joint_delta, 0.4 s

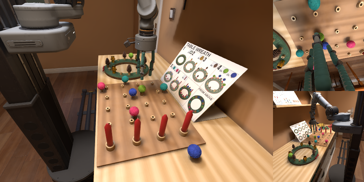R joints -46 75 49 105 -8 31 -69, 497 -70 141, 0 0 -100, 53 -84 0, 60. Torso joints 891. Base. Camera 309 -669 457, 20 80 -56, 97 -23 3

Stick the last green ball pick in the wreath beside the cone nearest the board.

R513503568479509443507500 B500500500
